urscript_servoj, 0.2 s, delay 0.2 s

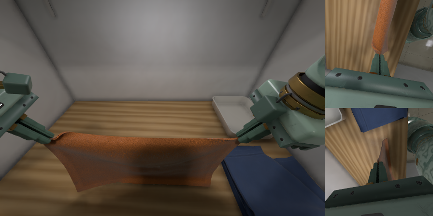R joints 128 61 -84 140 -101 106 -41, 346 -190 1085, 19 17 -97, -98 4 -19, 3. L joints 126 78 -83 138 151 -116 10, 347 277 1080, 17 -15 -97, -98 2 -18, 3. Torso joints 266. Base. Head 0 40. Camera 181 0 1310, 76 0 -65, 0 -100 0
servoj([2.2282, 1.0708, -1.4586, 2.4406, -1.7676, 1.8462, -0.7113]) # right
rq_move(248) # right
servoj([2.1909, 1.3592, -1.4405, 2.4028, 2.6413, -2.0303, 0.1800]) # left
rq_move(248) # left
set_torso([0.266])
set_base([0.000, 0.000, 0.0000])
set_head([-0.0005, 0.7014])

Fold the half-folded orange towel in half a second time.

servoj([2.1651, 1.0654, -1.5030, 2.4162, -1.8076, 1.8096, -0.7331]) # right
rq_move(242) # right
servoj([2.1157, 1.3457, -1.4670, 2.3814, 2.5552, -1.9817, 0.1303]) # left
rq_move(255) # left
set_head([-0.0027, 0.7011])
